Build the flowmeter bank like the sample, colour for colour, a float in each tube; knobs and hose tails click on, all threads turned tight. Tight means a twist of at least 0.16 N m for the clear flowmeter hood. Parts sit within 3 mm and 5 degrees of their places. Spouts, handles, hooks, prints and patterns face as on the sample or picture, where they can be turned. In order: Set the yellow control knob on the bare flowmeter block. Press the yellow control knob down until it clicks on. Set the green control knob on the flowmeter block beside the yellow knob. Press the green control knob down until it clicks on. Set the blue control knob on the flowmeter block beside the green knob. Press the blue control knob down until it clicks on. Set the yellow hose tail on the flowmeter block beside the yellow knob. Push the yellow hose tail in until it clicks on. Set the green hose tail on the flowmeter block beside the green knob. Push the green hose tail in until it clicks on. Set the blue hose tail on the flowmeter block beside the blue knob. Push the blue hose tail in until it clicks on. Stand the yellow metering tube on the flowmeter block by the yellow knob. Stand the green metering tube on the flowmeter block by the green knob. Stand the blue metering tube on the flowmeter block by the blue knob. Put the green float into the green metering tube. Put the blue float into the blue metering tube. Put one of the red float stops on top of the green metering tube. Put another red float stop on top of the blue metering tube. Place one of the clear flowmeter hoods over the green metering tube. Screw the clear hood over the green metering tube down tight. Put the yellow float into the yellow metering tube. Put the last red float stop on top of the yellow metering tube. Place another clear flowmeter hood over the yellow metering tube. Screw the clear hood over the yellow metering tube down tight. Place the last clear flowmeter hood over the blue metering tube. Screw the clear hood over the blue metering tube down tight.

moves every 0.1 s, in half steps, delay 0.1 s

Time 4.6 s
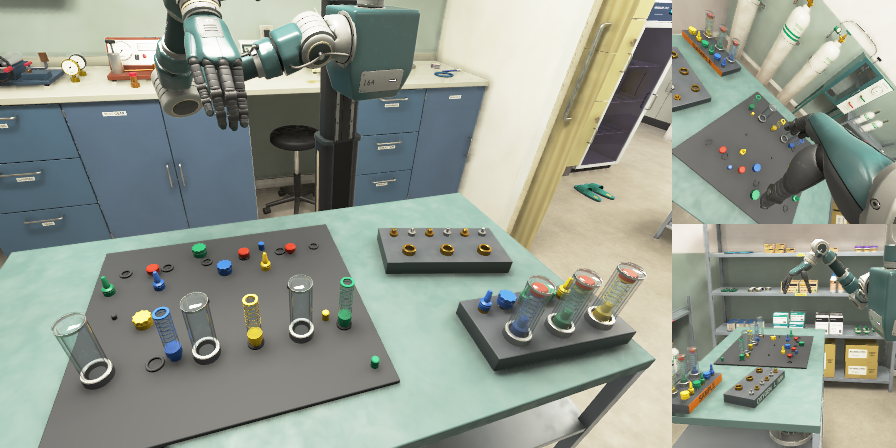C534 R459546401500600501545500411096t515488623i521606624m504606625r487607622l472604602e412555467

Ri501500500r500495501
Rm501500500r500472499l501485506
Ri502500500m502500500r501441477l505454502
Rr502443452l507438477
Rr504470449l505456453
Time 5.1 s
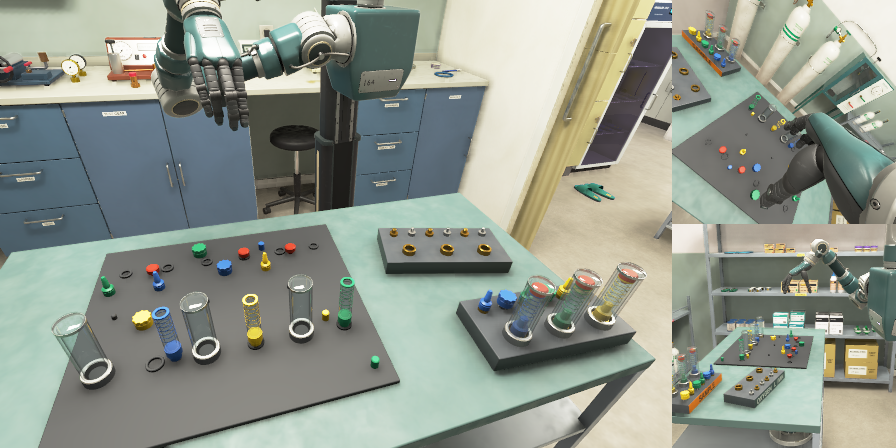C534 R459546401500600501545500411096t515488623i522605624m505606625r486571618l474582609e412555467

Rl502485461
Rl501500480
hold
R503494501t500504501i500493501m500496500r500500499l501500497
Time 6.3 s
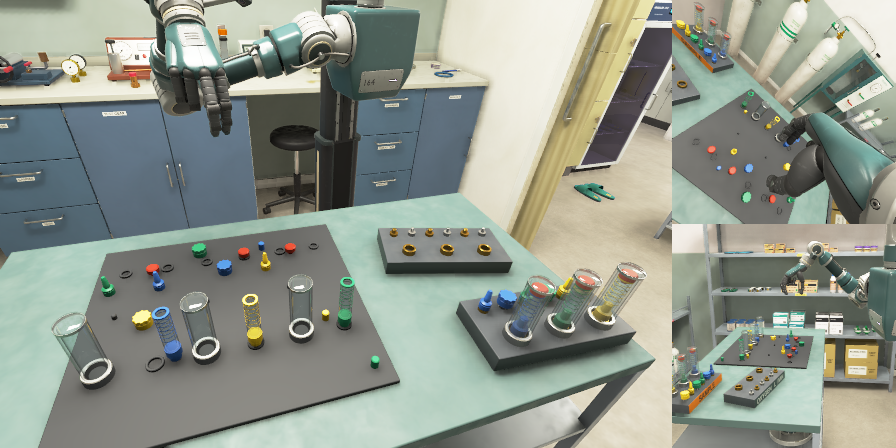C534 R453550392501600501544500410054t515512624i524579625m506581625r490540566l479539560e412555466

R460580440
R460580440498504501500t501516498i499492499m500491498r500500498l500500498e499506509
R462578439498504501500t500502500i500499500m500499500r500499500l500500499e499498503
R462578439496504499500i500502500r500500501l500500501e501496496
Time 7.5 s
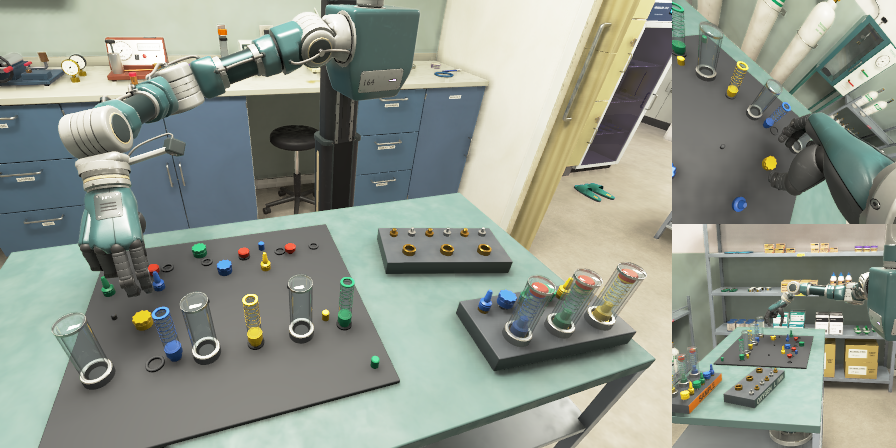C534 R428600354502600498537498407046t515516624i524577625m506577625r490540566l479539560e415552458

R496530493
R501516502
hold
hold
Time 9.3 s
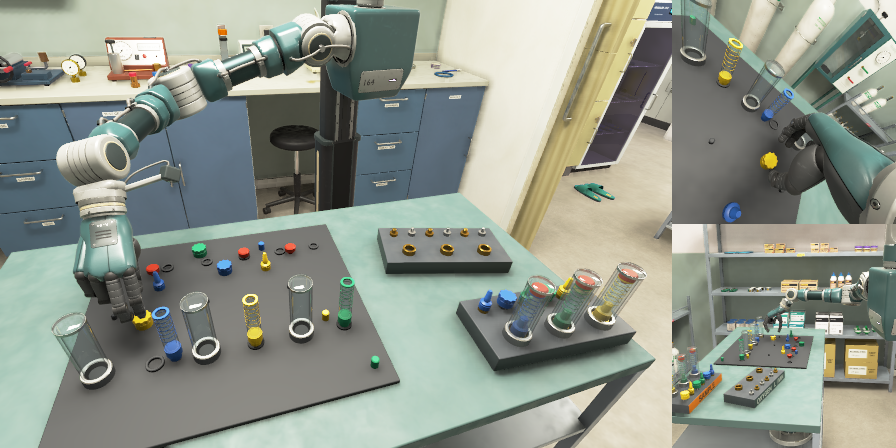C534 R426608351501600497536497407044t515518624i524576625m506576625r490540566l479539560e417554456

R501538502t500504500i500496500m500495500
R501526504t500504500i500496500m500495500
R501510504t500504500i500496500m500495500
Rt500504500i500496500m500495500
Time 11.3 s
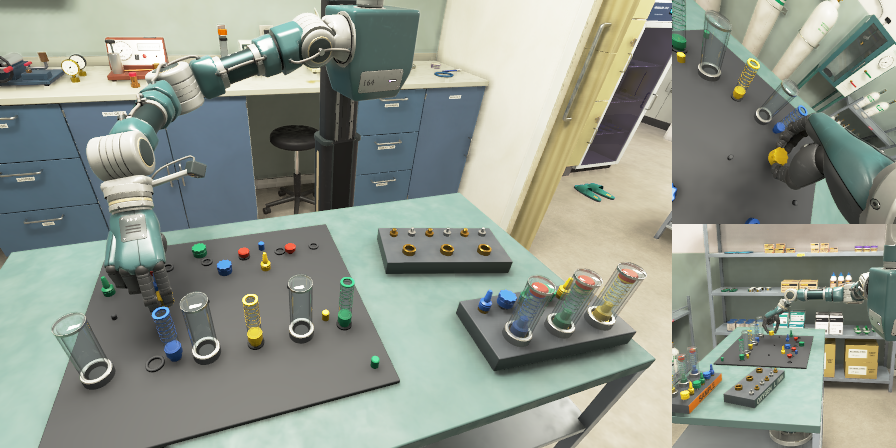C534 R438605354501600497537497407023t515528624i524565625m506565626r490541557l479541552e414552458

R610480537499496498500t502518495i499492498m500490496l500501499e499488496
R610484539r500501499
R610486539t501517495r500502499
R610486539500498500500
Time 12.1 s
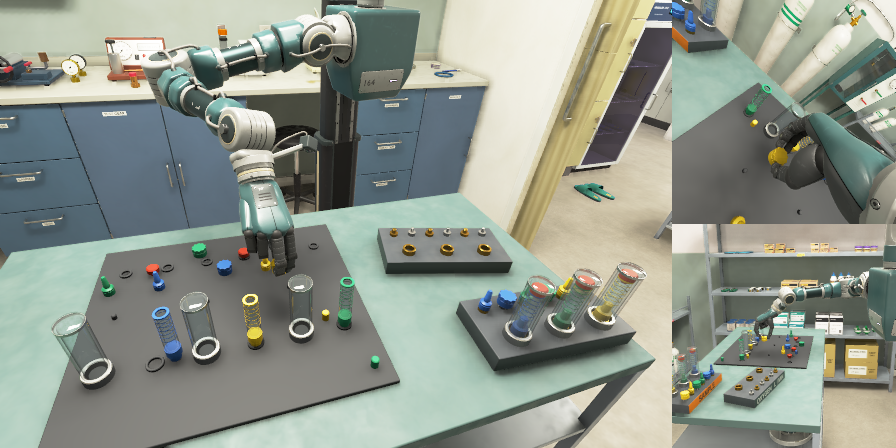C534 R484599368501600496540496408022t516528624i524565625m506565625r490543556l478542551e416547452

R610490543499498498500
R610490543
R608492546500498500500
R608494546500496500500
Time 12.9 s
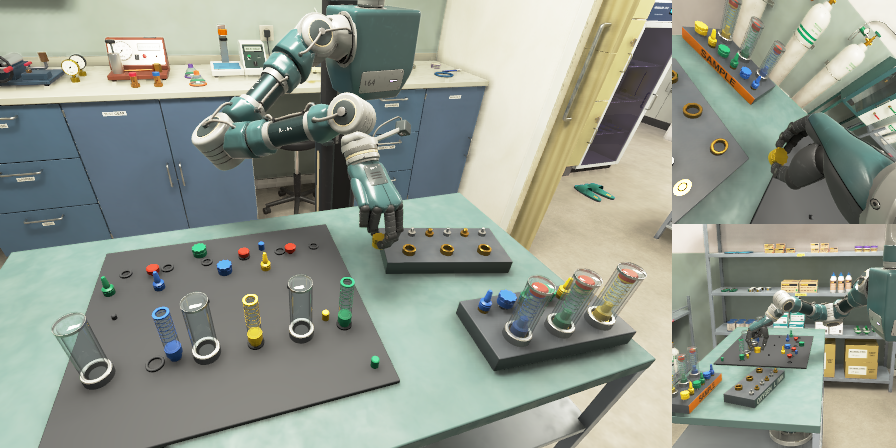C534 R529596385502600497543496410022t516528624i524565625m506565625r490543556l478542551e444576438

R605496549500498500500
R606498551500498500500
R607500552
R605500553500496500500
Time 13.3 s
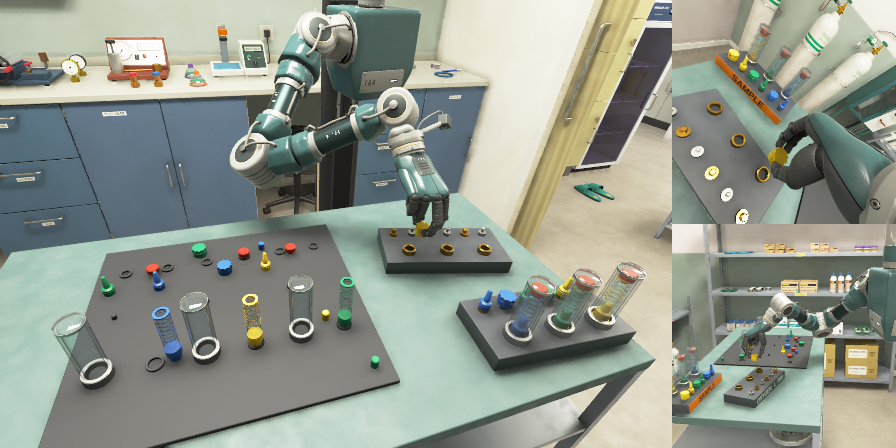C534 R551595395501600497544496410022t516528624i524565625m506565625r490543556l478542551e465584432

R605502553
R602506552e597508499
R600512553502498499500e590506505
R591516549e582506510
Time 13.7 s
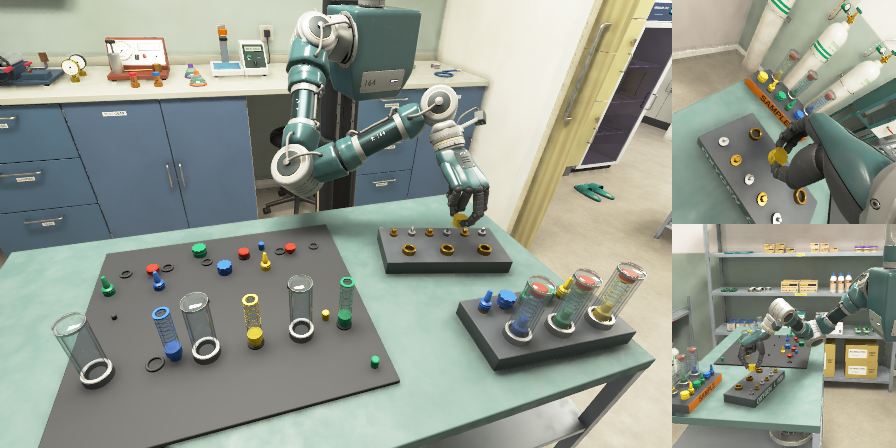C534 R573596405501600497546496411022t516528624i524565625m506565625r490543556l478542551e487587431

R570524539499498498500
R545530527
R522526514
R506518506
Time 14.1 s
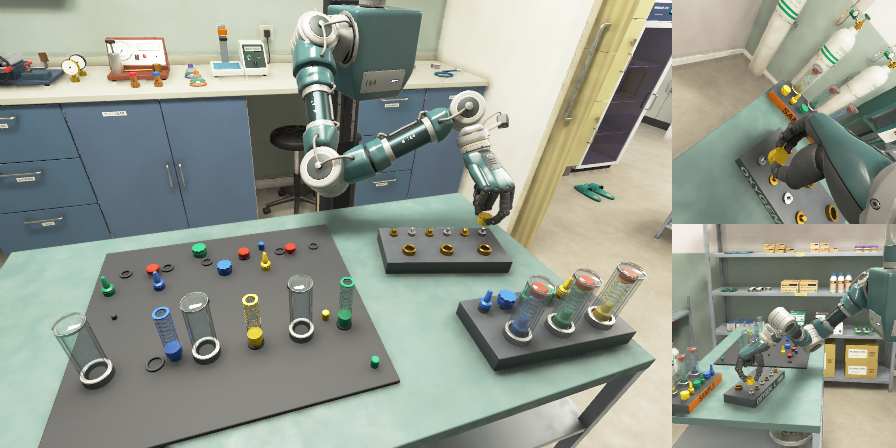C534 R588601413502600497547496412022t516528624i524565625m506565625r490543556l478542551e499589434

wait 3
R501500504
hold
R501502502
R501502502
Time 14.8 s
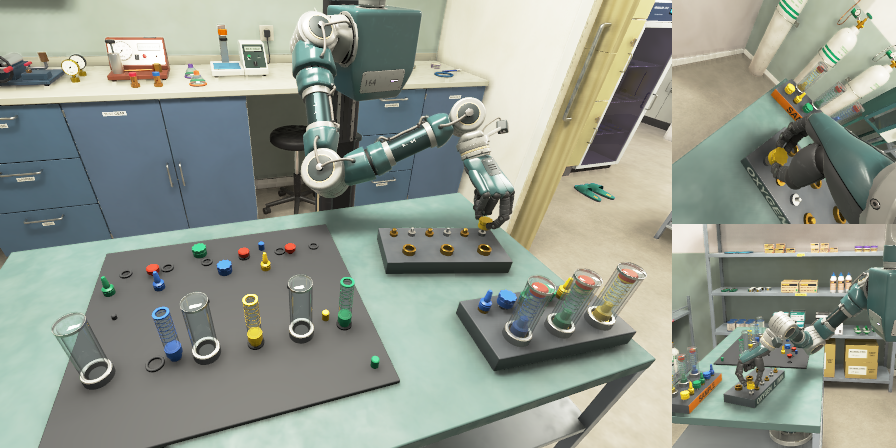C534 R589603414502600497547496412022t516528624i524565625m506565625r490543556l478542551e499590435

hold
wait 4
R501500504
R502502506t500517495m500489495
R502508506
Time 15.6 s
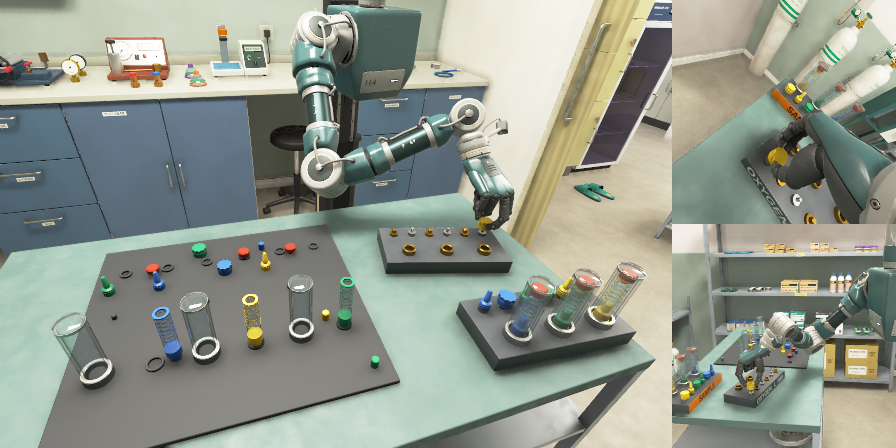C534 R589604414502600497547496412022t516528624i524565625m506565625r490543556l478542551e499590435

R501514504
R499516504
R499516503
R501510502
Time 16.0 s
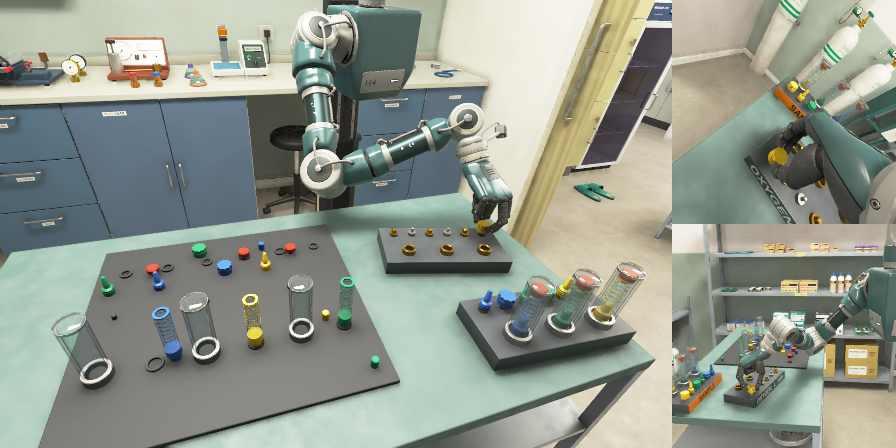C534 R589607414502600497547496412022t516528624i524564625m507564625r490543556l478542551e499591436

hold
hold
R499502503501500502500t500509498i499497499m499495498
R499500503t500501500i500500501m500499500
Rt500499500i500501500m500501500
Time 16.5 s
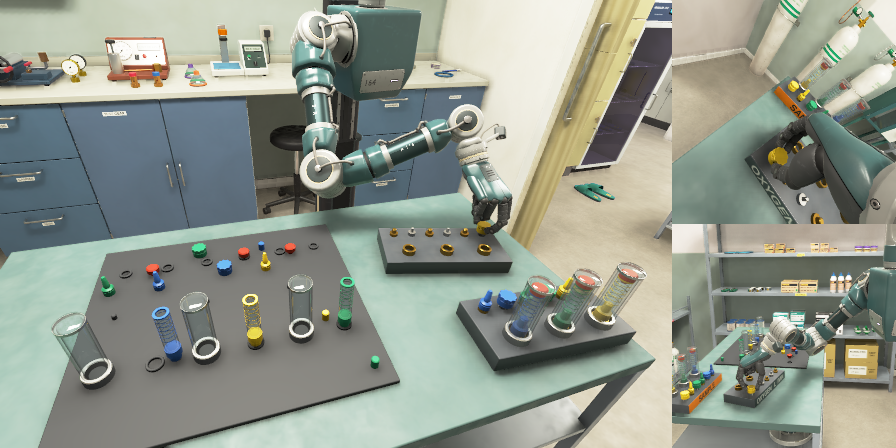C534 R589607414502600497547496412022t516527624i524565625m507564625r490543556l478542551e498591436

R501496502t500498500i500501500m500501500
R500488500t500498500i500502500m500502500
R503478497t500498500i500503500m500503500
R511474483t500496500i500505500m500506500r500498504l501498502
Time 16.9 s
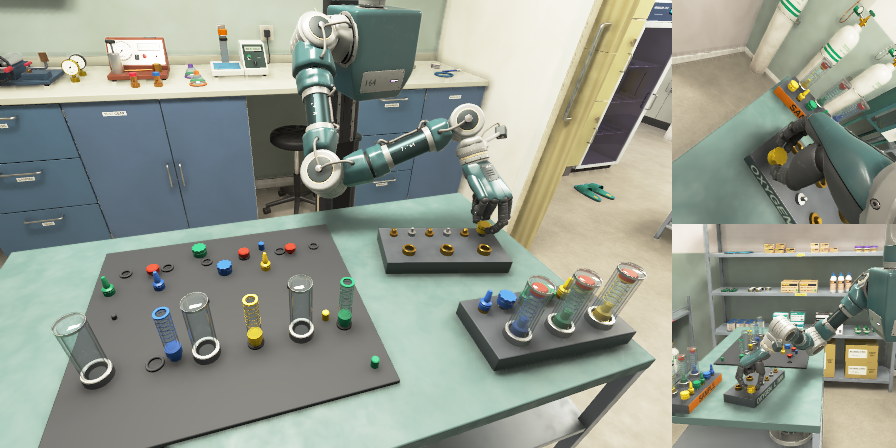C534 R589606414502600497547497412027t516525625i524567625m507566625r490543556l478542551e499591435

R520480472t499497500r500499503l501498503
R518492473r500498507l500498506
R509502484r500499505
R503510497r500500504
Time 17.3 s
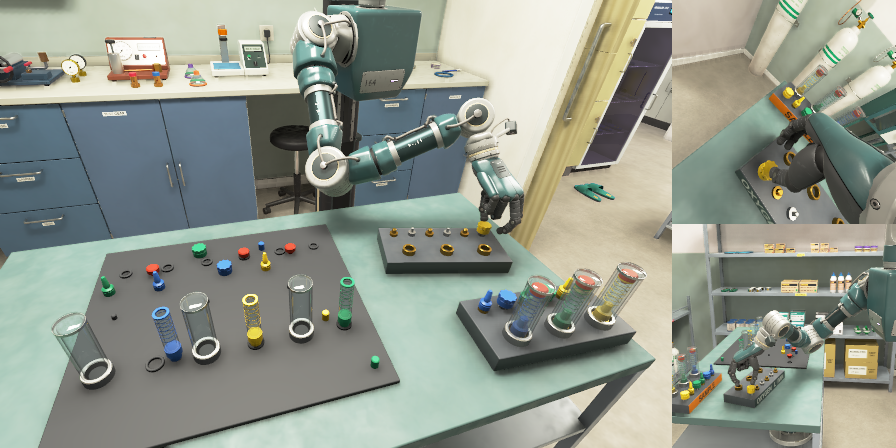C534 R592603409502600497547497412035t515522625i524572626m507572625r490541560l479540555e502588433

R501514502r500500502l501500502
R501516504r500500502
R499522503l501500502
R499530503r500499501l500500501
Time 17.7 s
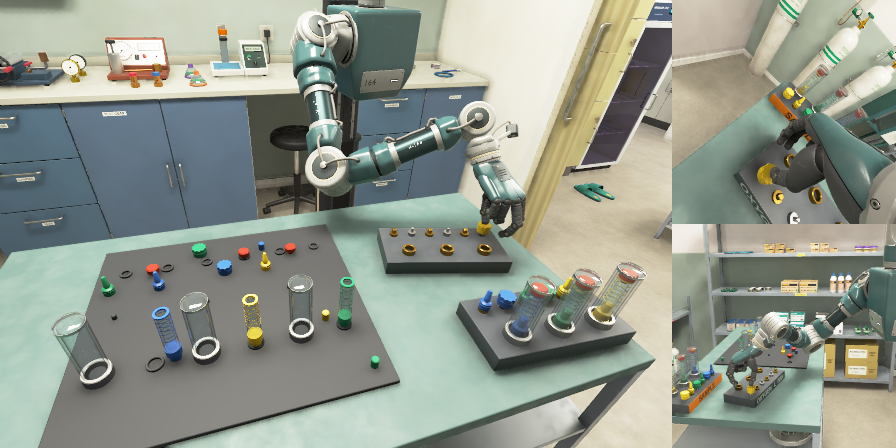C534 R592604408502600497547496412036t515522624i524572626m507572625r490541565l479539558e502588434

R499536503499500503500t501499500
hold
hold
hold
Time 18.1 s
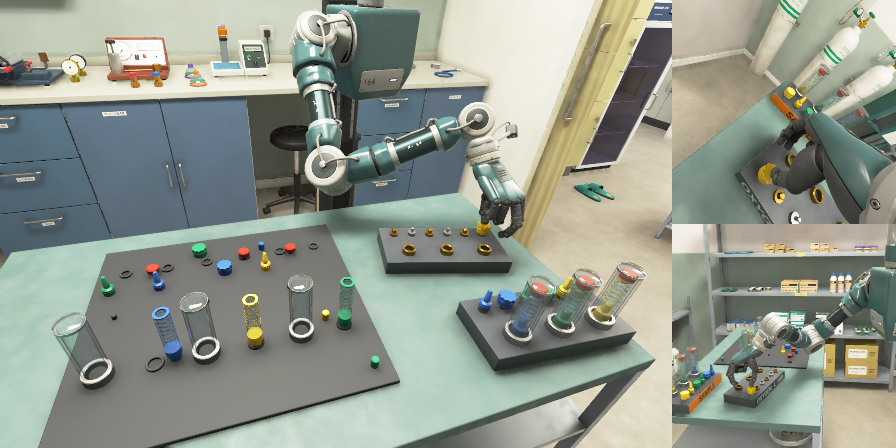C534 R592604409502600498547497412036t514522623i524572626m507572625r490540566l479539559e502589434

R498518501t502496501i499504500m499504500
R498504501t502493501i499506500m499505500e492496496
R495484498t501492502m500504500e492490490
R485466493497502499500t501492501i500502500
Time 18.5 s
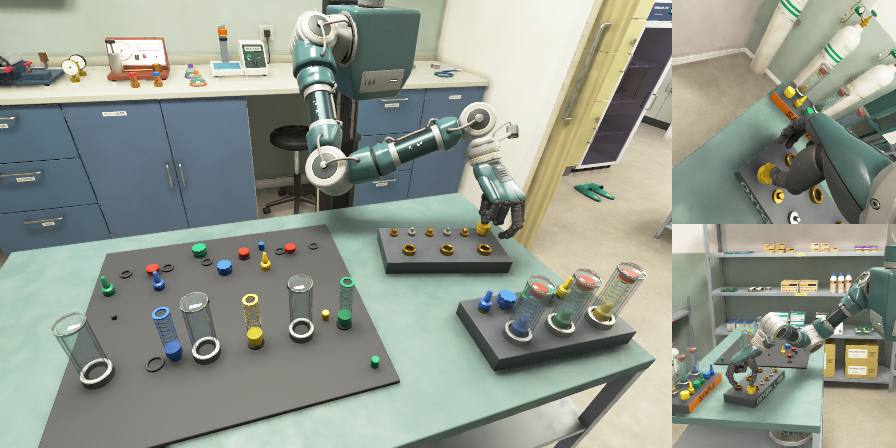C534 R592604408501600498547498412040t515521624i523575626m506575625r490540566l479539559e502588433

R459458478497508499500t500498500
R434466461498512501500t499501500
R417478450498514501500t499502500
R409486444500514500500
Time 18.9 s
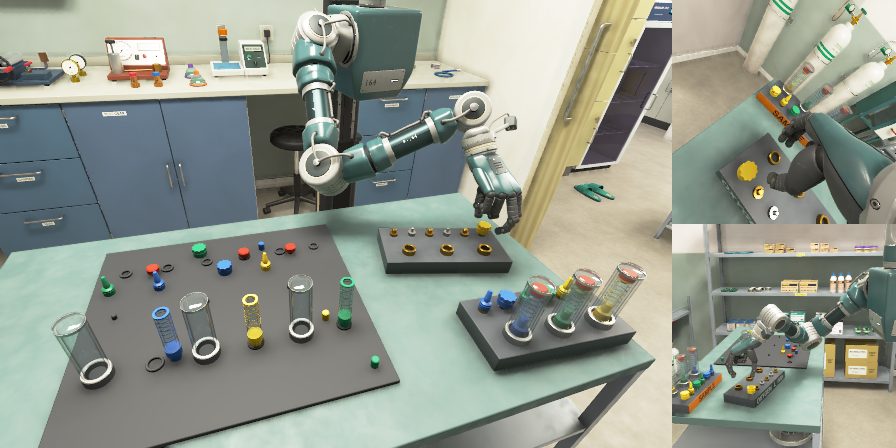C534 R584598403501600497543497410048t516514625i523577626m507577625r490540566l479539559e497586431

R405492446500514500500e421492491
R403496451500516500500e418490494
R400496454498516501500
R399498456498516501500
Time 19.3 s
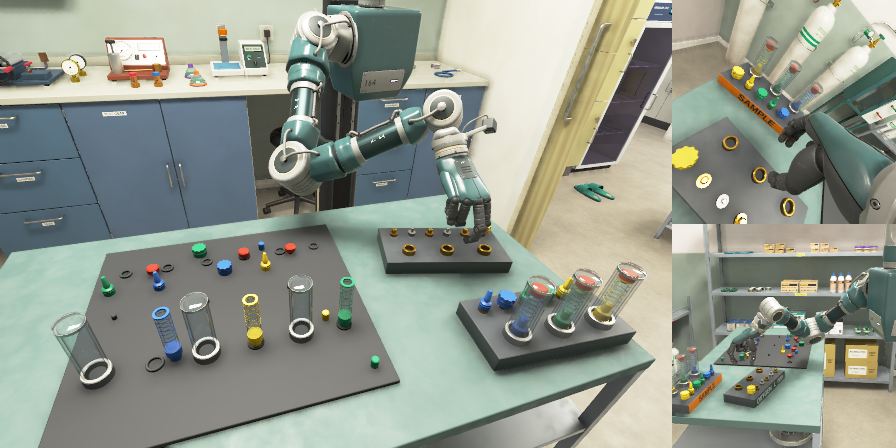C534 R564596392501600497533497406047t515515625i523577626m507577625r490540566l479539559e481585429

R397500463500516500500
R396502468500518500500
R393502471501518502500
R392502475499516503500
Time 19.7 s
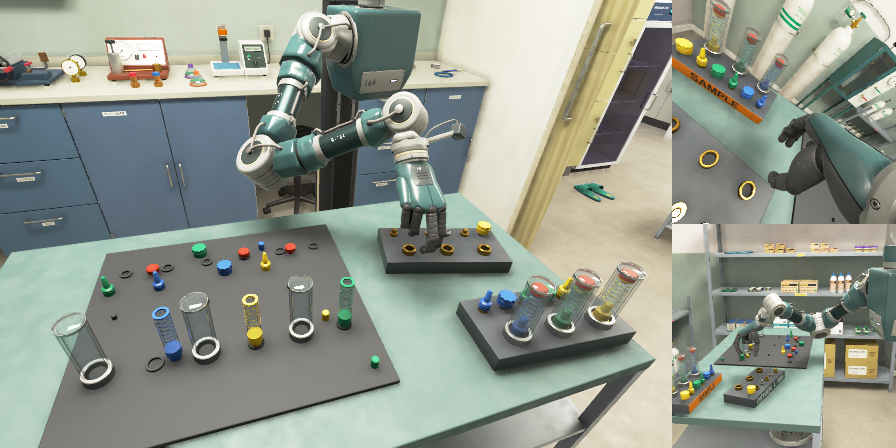C534 R542596383501600497522497402047t515515625i523577626m507577625r490540566l479539559e464583432

R392502480498516501500e410472528
R392504486500518500500e410466533
R391504491500518500500
R391506495500518500500
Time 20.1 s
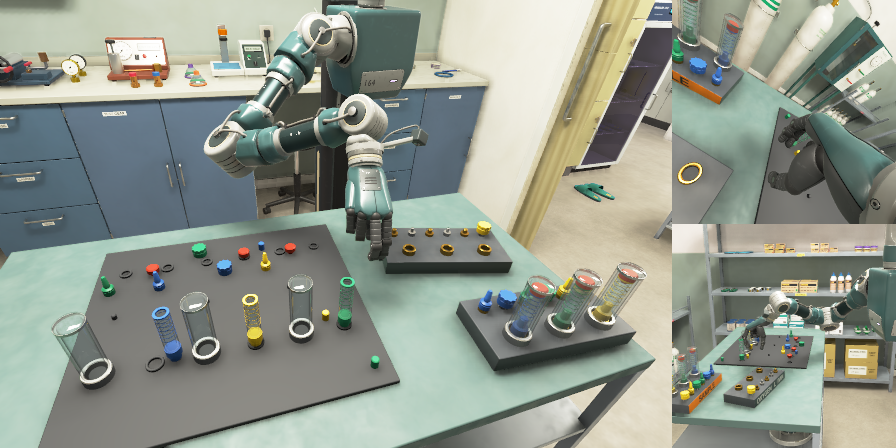C534 R519597378500600497509497400047t515515625i523577626m507577625r490540566l479539559e446578438

R391506501501516502500
R390506506501516502500
R396506510498516501500
R404506516498516501500e430436555
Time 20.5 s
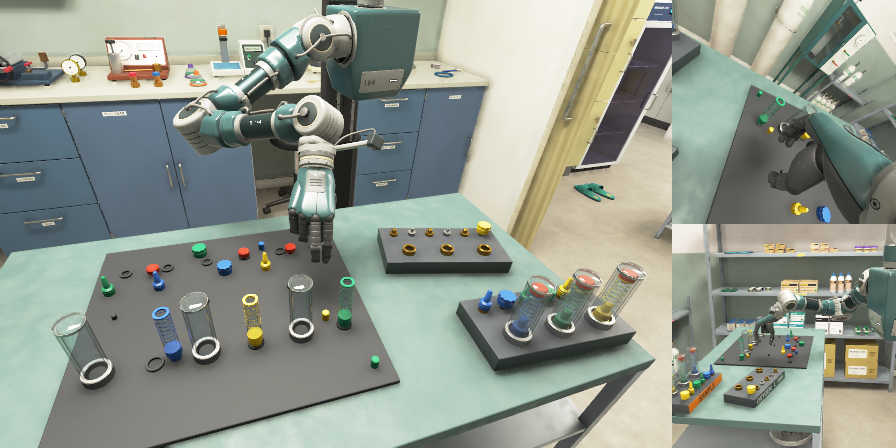C534 R496598378500600497497497400047t515515625i523577626m507577625r490540566l479539559e428568448

R407504519500514500500e453482567
R404506522501514502500e476538584
R395510527501516502500e486556596
R393512532501518502500e489546597
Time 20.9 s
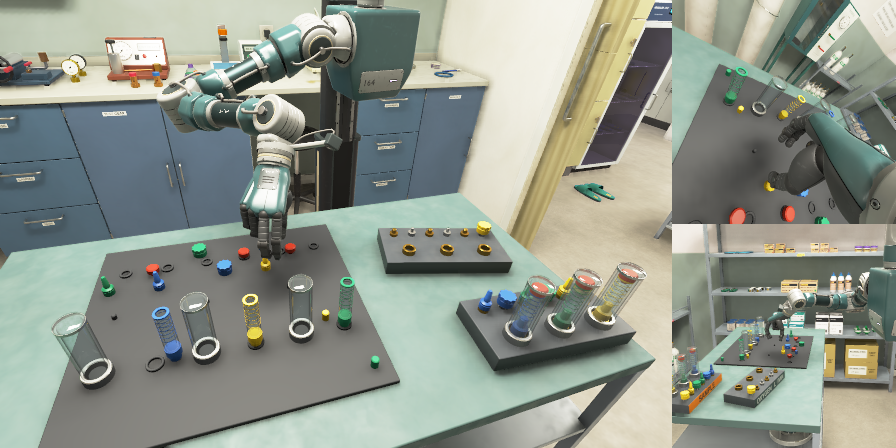C534 R476600381500600497487497401047t515515625i523577626m507577625r490540566l479539559e417564462

R392514537501518502500e490536596
R393514540501516502500e496532594
R397516544501516502500e500528593
R404520545501514502500e504522587
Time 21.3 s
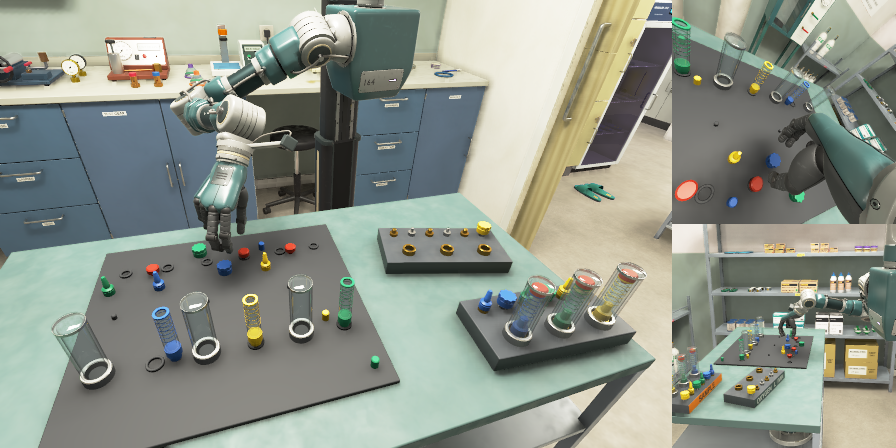C534 R453602388499600497475497403047t515515625i523577626m507577625r490540566l479539559e416572482

R421526540501512502500e506516574
R443532530500510500500e509512556
R468530517
R486524509
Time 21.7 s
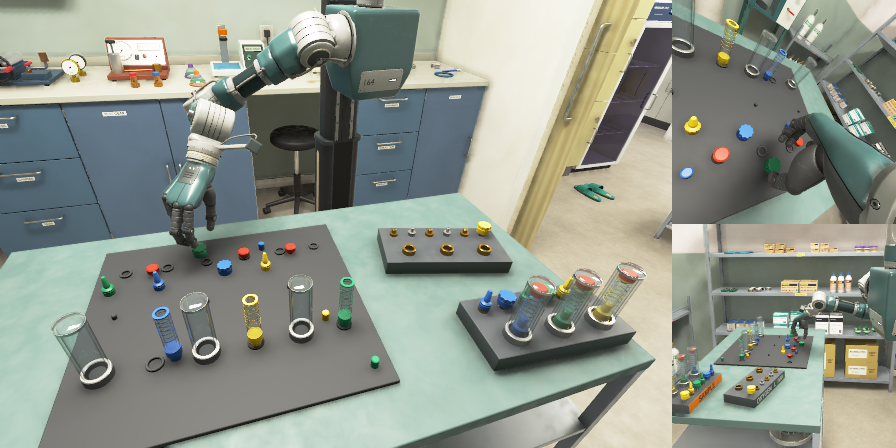C534 R436608396499600497466497406047t515515625i523577626m507577625r490540566l479539559e417576498

R499514503
R503506501
hold
hold
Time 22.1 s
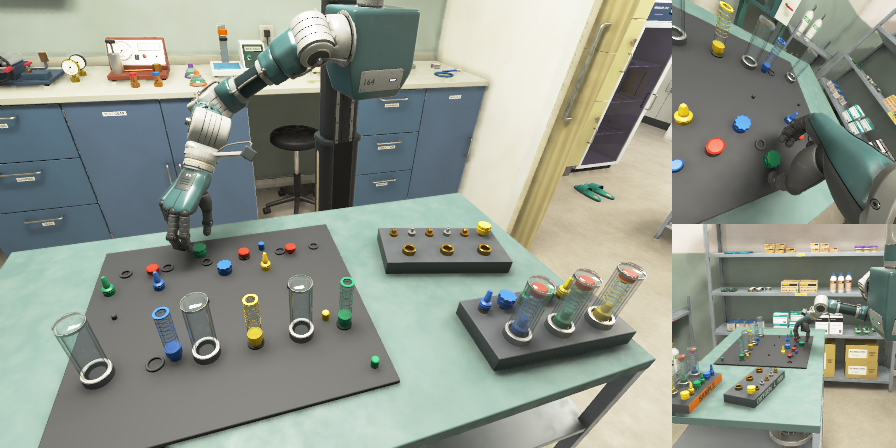C534 R434611397499600497466497406047t515515625i523577626m507577625r490540566l479539559e418577500

hold
hold
R504498499
R503498497
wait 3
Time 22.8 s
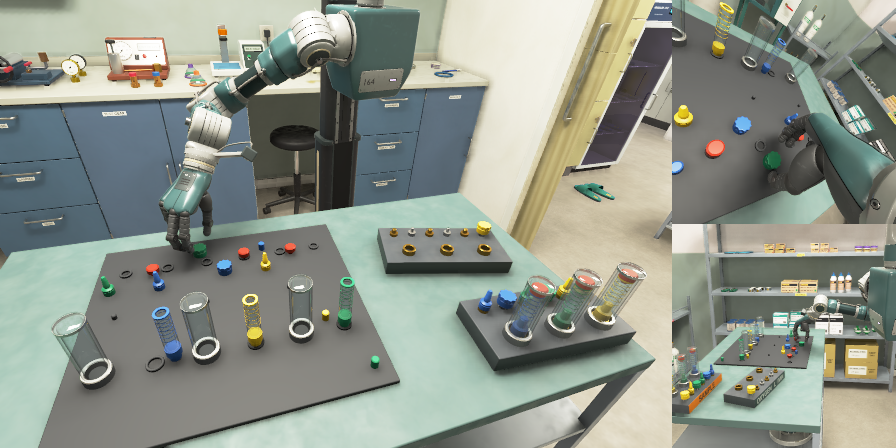C534 R434611397499600497466497406047t515515625i523577626m507577625r490540566l479539559e418577499

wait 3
R503508501t500506500i500495500m500495500
R501518504
R501524504t500505500i500495500m500495500
R501524504t500505500i500495500m500495500
R503516501t500505500i500494500m500495500
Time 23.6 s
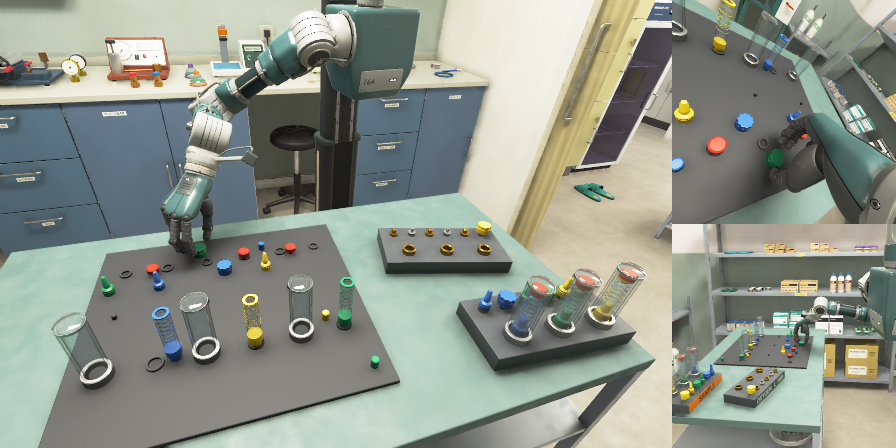C534 R435614397499600497466497406037t515521625i523572626m507572625r490540566l479539559e419578500

Rt500505500i500494500m500495500
R500500500t500506500i500494500m500495500
Rt500506500i500494500m500495500
Rt500503499i500499500m500499500
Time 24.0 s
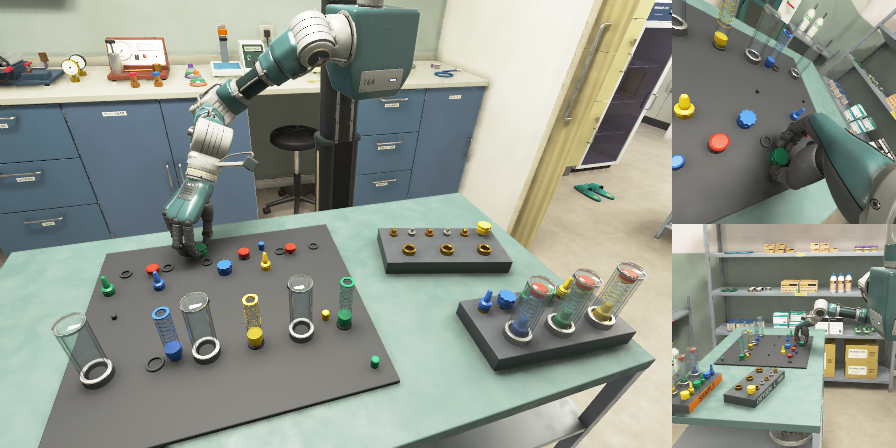C534 R435617397499600497466497406025t515526625i524566626m507566625r490540566l479539559e419578501

R503500501t501509497i500497498m500497498r500501499l500500499
Rt501516495i499494497m499494497r500500497l501500497
Rt502518494i499491497m499492496
Rt501517495r500500497l501501497
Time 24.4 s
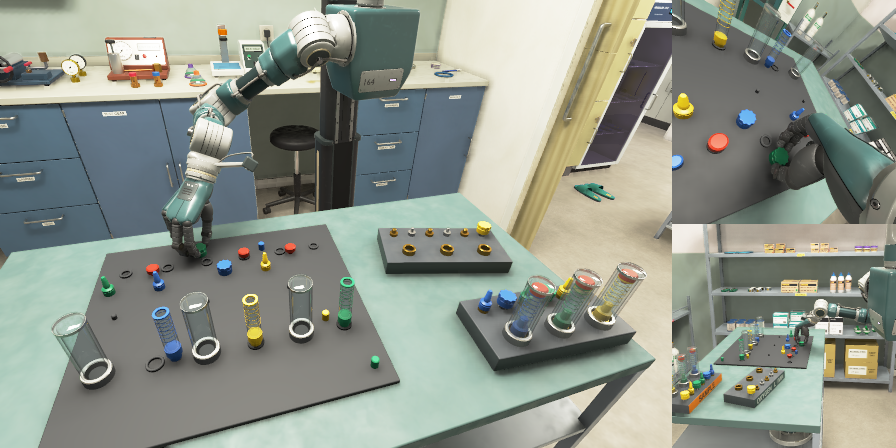C534 R434617397499600497466497406023t515528624i524565625m506566625r490540564l479539558e419578501

Rm500492497r500500497
R503496501r500500497l500500498
R503484501r500500497l500500498
R504472501
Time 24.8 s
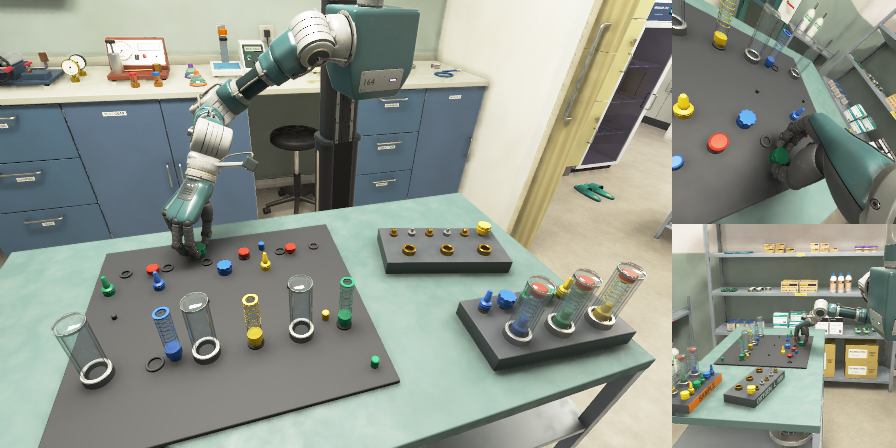C534 R435616397499600497466497406022t515528624i524564625m506565625r490540561l479540555e419578501

R515460495r500501497l500501498
R531456485501496502500
R559456469499492503500e486482441
R583462459500488500500r499501499l500501499e486478422
